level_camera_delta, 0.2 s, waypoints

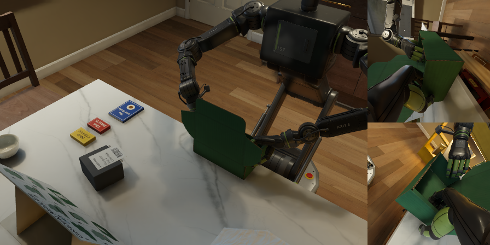R 96 943 1028, -11 99 -12, 80 2 -60, 49, tips 15 15 124, 21 79 126, 4 79 126, -12 79 121, -28 81 109. L 245 914 884, -55 70 -46, 74 15 -66, 12, tips 13 -35 122, 23 -63 126, 4 -61 124, -12 -59 122, -28 -60 109. Base. Camera 1713, 0 64 77, 100 -1 0

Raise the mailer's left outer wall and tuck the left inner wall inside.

R501517502503500503509t500500500i503517500m500500500r500500500l500500500 L501505497500500499488t505480493i496524491m501503499r500505498l500500500 B500500500
